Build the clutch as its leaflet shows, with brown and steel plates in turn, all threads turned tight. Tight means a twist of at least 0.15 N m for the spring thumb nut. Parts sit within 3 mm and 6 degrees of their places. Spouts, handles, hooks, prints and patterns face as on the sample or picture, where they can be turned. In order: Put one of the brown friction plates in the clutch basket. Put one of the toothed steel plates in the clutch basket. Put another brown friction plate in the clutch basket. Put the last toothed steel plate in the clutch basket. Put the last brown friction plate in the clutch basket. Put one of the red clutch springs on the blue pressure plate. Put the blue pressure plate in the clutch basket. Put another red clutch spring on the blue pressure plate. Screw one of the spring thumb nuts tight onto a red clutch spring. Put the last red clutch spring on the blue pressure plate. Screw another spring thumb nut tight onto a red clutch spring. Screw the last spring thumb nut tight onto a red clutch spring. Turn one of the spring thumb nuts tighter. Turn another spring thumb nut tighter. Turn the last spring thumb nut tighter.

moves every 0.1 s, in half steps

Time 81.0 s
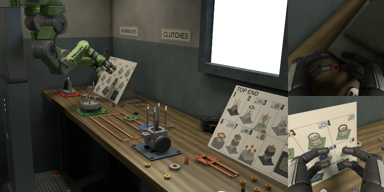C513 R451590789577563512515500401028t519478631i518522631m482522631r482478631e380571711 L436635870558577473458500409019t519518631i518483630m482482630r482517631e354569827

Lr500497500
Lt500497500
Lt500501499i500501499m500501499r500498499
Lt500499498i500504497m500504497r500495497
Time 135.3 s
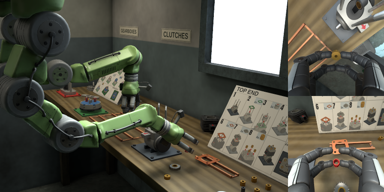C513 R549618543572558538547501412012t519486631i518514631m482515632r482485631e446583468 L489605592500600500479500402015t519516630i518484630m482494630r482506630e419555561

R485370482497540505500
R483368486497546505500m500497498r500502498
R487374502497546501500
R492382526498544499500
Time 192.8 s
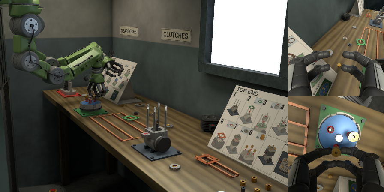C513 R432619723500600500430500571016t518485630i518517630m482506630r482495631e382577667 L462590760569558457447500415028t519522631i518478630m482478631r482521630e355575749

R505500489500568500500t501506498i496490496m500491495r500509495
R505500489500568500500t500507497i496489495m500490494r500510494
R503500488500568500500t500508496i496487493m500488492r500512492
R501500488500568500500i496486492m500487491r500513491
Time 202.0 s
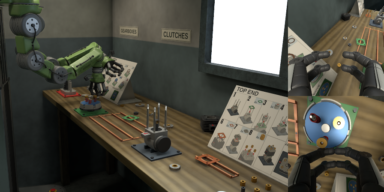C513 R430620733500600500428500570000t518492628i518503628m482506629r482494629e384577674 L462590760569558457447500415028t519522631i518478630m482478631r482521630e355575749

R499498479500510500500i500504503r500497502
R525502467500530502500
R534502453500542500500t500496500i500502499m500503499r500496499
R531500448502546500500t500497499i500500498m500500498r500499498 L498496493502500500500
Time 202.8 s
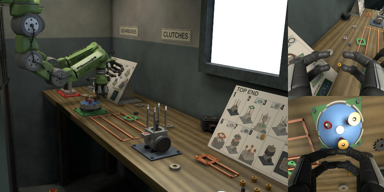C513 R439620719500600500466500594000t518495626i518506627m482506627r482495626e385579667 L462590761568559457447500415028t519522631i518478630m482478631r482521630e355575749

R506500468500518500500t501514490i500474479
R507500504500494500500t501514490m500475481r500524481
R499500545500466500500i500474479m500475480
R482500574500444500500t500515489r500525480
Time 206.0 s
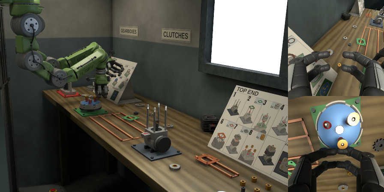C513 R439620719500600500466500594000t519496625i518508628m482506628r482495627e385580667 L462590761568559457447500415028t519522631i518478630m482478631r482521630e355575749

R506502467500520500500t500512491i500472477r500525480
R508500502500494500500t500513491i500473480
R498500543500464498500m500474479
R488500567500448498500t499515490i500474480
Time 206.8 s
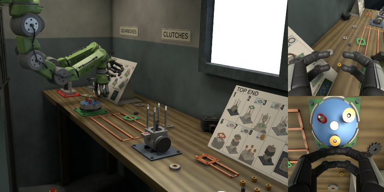C513 R438621726499600499449500586000t518495627i518504628m482506628r482495628e387578672 L462590761568559457447500415028t519522631i518478630m482478631r482521630e355575749

Rt500497501i500499499m500498499r500501499
R499498498t500495502i500503501m500503501r500497501
Ri500503501
Rm500502500
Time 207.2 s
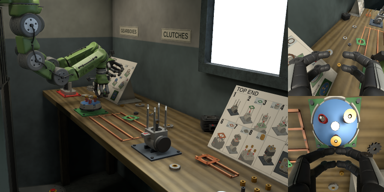C513 R438621726500600500449500586001t518490629i518507629m482508629r482492629e387578671 L462590760569559457447500415028t519522631i518478630m482478631r482521630e355575749

Rt500503499i500496497m500495497r500505497
Rt500500499i500500499m500499499r500501499
Rt500492501i500510501m500509501r500491501
Rt500486503i500518503m500516502r500483503
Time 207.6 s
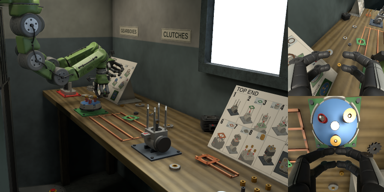C513 R438621726500600500449500586004t518488629i518508628m482508629r482492628e387578671 L462590760568559457447500415028t519522631i518478630m482478631r482521630e355575749

Rt500488502m500515502r500485502
Rt500494501i500509501m500509501
Rr500497500
hold
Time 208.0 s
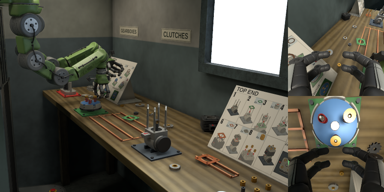C513 R438621726500600500449500586030t518477631i518523631m482523631r482477630e387578671 L462590760568559457447500415028t519522631i518478630m482478631r482521630e355575749

R497500497500496500500t500501500
R489498495500476500500i500499500m500499500
R479498495500456500500t500501500r500501500
R471498493500440500500t500501500
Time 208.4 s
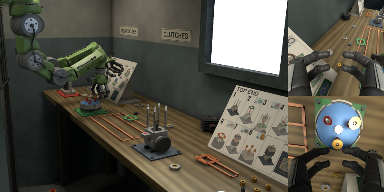C513 R436621725500600500432500574028t518478631i518522631m482522631r482478630e386578670 L462590760568559457447500415028t519522631i518478630m482478631r482521630e355575749

R469498492500436500500
R475498494500446500500
R483498496500460500500
R490498498500478500500
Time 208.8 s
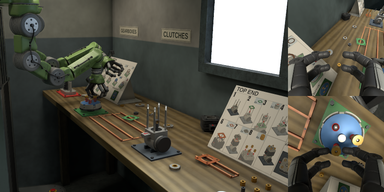C513 R431620725500600500411500545028t518478631i518522631m482522631r482478630e383578668 L462590760569559457447500415028t519522631i518478630m482478631r482521630e355575749

hold
hold
R497500497
hold
R497498497
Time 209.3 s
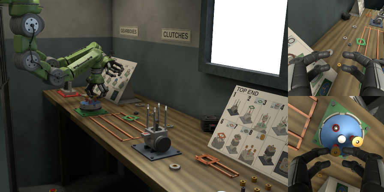C513 R431621724500600500410500545028t518478631i518522631m482522631r482478630e382578668 L462590760568559457447500415028t519522631i518478630m482478631r482521630e355575749

hold
hold
hold
Rt500504500i500495500m500495500r500505500
hold
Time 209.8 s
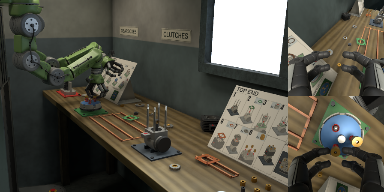C513 R431620724500600500411500545024t518480631i518520631m482520631r482480630e382578668 L462590760568559457447500415028t519522631i518478630m482478631r482521630e355575749

Rt500504500i500495500m500495500r500505500
Rt500503500i500495500m500495500r500505500
Rt500498500i500495500m500495500r500505500
Ri500500499m500495500r500505500
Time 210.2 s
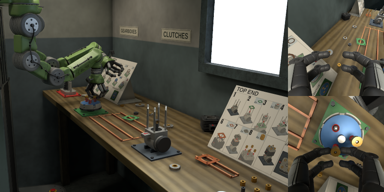C513 R431620724500600500411500545019t518481631i518516631m482514631r482486630e382578668 L462590760569559457447500415028t519522631i518478630m482478631r482521630e355575749

Ri500501499m500495500r500505500
R499500498m500495500r500505500
Rm500495500r500505500
Rm500495500r500505500
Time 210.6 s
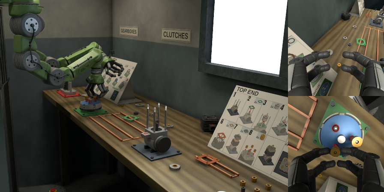C513 R431620724500600500411500545022t518480631i518517630m482508631r482492631e382578668 L462590760568559457447500415028t519522631i518478630m482478631r482521630e355575749

Rm500495500r500505500
Rt500511495i500488494m500489493r500511493
Rt500505499i500498500m500497499r500502499
Ri500498500m500497499r500503499
Rt500511495i500486493m500485491r500515491
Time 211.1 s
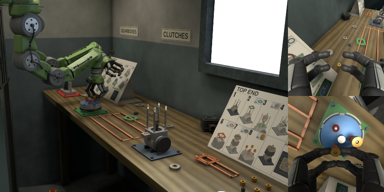C513 R431620724500600500411500545018t518483631i518516630m482506631r482494631e382578668 L462590760568559457447500415028t519522631i518478630m482478631r482521630e355575749

Rt500518489i500475483m500475480r500525480
Rt500522485i500471477m500471473r500529473
Rm500472474r500528474
R499498498500510500500t501522486i500470479m500471474r500529474
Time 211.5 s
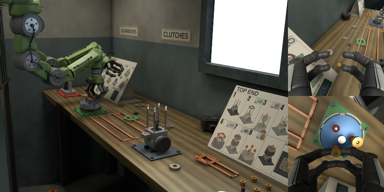C513 R431621724500600500411500545014t517485629i518515629m482505630r482495630e382578668 L462590760568559457447500415028t519522631i518478630m482478631r482521630e355575749

R500496498500526500500
R503496497500538500500
R503498495500544500500
R505498495500546500500
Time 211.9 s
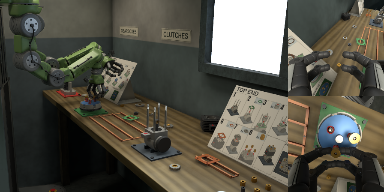C513 R431621723500600500426500567013t519486630i518514629m482505630r482495630e382579668 L462590760569559457447500415028t519522631i518478630m482478631r482521630e355575749

R505498495500546500500
R505498495500546500500
R505498495500546500500
R505496497500536500500
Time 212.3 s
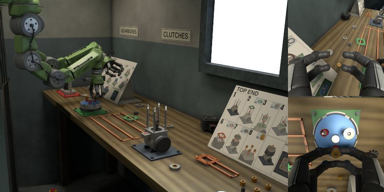C513 R432621722500600500449500586013t519486630i518514629m482505630r482495630e383580667 L462590760569559457447500415028t519522631i518478630m482478631r482521630e355575749

hold
hold
hold
R503498497500518498500
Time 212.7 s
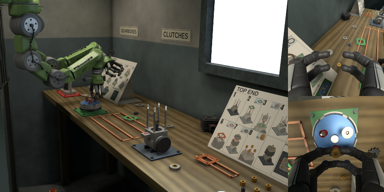C513 R432621722500600500454500589013t519486631i518514629m482505630r482495630e383581668 L462590760569559457447500415028t519522631i518478630m482478631r482521630e355575749

R505498495500534498500
R506498493500542500500
R506498493500540500500
R510496494498540500500
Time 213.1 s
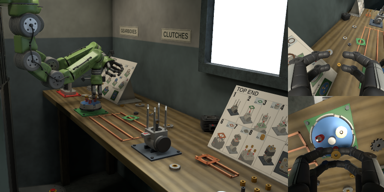C513 R432621721500600500479500598010t519487630i518513629m482505630r482495630e383582667 L461590760569559457447500415028t519522631i518478630m482478631r482521630e355575749

R510496494500538500500
R512496495500526500500
hold
hold
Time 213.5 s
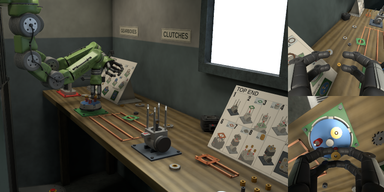C513 R431621721499600500494500600007t519489630i518511629m482505630r482495630e383582667 L461590760569559457447500415028t519522631i518478630m482478631r482521630e355575749

Rt499514490i500479486m500476482r500524482
Rt500505497i500492496m500490495r500509495
Rt500499500i500500501m500499500r500501500
Rt500499500i500501500m500501500r500499500
Rt500499499i500501499m500501499r500499499
Rt500499499i500500499m500502499r500499499
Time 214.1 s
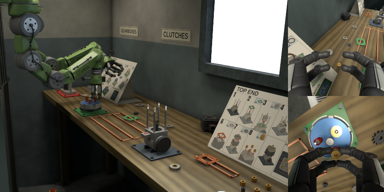C513 R432620721499600500494500600014t519485631i518515630m482507631r482493631e383582667 L462590760569559457447500415028t519522631i518478630m482478631r482521630e355575749

Rt500496499i500503499m500506499r500494499
Rt500490501i500509500m500514500r500486500
Rt500489501i500510499m500513500
Rt499495500
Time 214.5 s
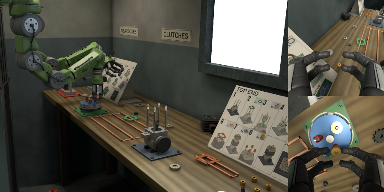C513 R433620721500600500494500600031t519476631i518523630m482518631r482483630e383582667 L462590760568559457447500415028t519522631i518478630m482478631r482521630e355575749

Rt499502499i500501500
Ri500497501
R498498500500494500500i500496501r500499500
R497500505500462500500
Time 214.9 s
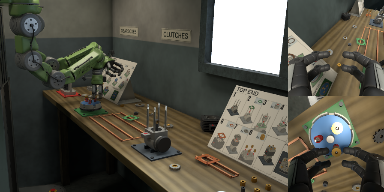C513 R433620721500600500493500600030t518478630i518523630m482521631r482479631e383582667 L462590760569559457447500415028t519522631i518478630m482478631r482521630e355575749

R496500509500426500500
R493500511500406500500i500499500
R491498512502402499500
R487498509502402499500
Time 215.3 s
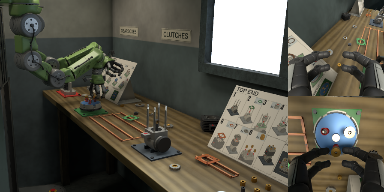C513 R432620723500600500438500578028t518478630i518522631m482522631r482479631e383580668 L462590760568559457447500415028t519522631i518478630m482478631r482521630e355575749

R486498507500410500500
R491498504500442500500
hold
R499498498500496500500
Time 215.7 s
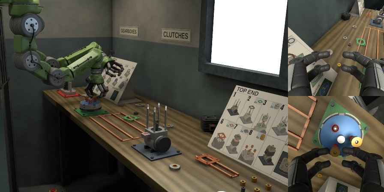C513 R430620724500600500411500545028t518478630i518522631m482522631r482479631e382579668 L462590760569559457447500415028t519522631i518478630m482478631r482521630e355575749

R499498498
hold
hold
R502498499
R504498501
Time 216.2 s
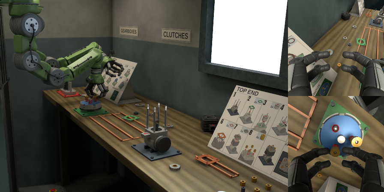C513 R431620724500600500410500544028t518478630i518522631m482522631r482479631e382578668 L462590760569559457447500415028t519522631i518478630m482478631r482521630e355575749

hold
hold
R499500498
hold
Rt500503500i500497500m500497500r500503500
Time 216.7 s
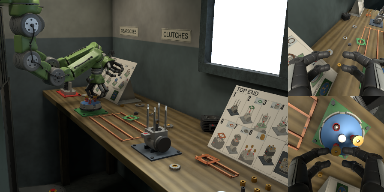C513 R431621725500600500410500545028t518478630i518522631m482521631r482479631e383578668 L462590760569559457447500415028t519522631i518478630m482478631r482521630e355575749

Rt500505500i500495500m500495500r500505500
Ri500495500m500495500r500505500
Rt500503500i500495500m500495500r500505500
Rt500503500i500501500m500495500r500505500
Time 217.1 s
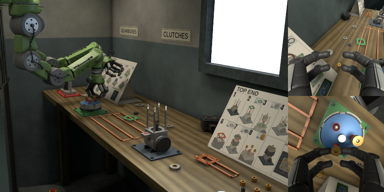C513 R431620725500600500411500545020t518482631i518518631m482517631r482483631e383578668 L462590760568559457447500415028t519522631i518478630m482478631r482521630e355575749

Rt500498500i500501500m500495500r500505500
Rm500495500r500505500
Rm500495500r500505500
Rm500495500r500505500
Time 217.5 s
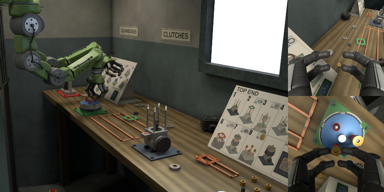C513 R431620725500600500410500545023t518481631i518519631m482510631r482490631e383578668 L462590760568559457447500415028t519522631i518478630m482478631r482521630e355575749

Rm500495500r500505500
Rm500495500r500505500
Rt500510496i500487494m500489493r500511493
Rt500518490i500475485m500479483r500521483
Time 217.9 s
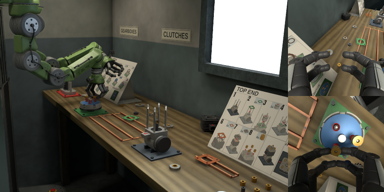C513 R431621725500600500411500545017t518484630i518517630m482506630r482494630e383578668 L462590760569559457447500415028t519522631i518478630m482478631r482521630e355575749

Rt500523486i500469477m500472474r500528474
R499498498500504500500m500473475r500527475
R501496496500518500500i500470478m500473476r500527476
R503496497500534500500
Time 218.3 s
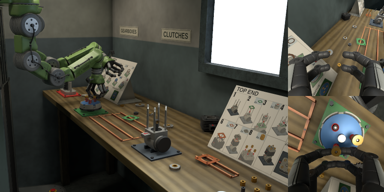C513 R431621724500600500414500552015t517486630i518516630m482505629r482495629e383579668 L462590760568559457447500415028t519522631i518478630m482478631r482521630e355575749

R503498495500542500500t502520487
R504498493500544500500
R502496492500546500500
R502496492500546500500
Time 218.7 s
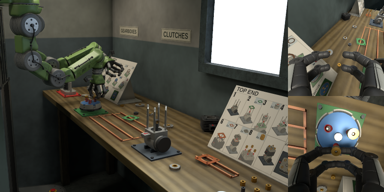C513 R433621724500600500434500575014t520486630i518516630m482505629r482495629e383580668 L462590760568559457447500415028t519522631i518478630m482478631r482521630e355575749

R502498492500544500500
R502498492500542500500
R501496496500528500500
hold
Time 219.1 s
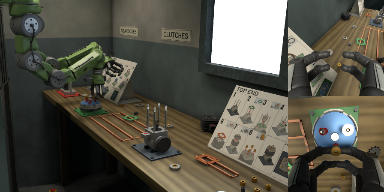C513 R433621723500600500453500588014t520486630i518516630m482505629r482495629e384581668 L462590760568559457447500415028t519522631i518478630m482478631r482521630e355575749

hold
R499498496500516500500
R499498494500532500500
R500496492500540500500
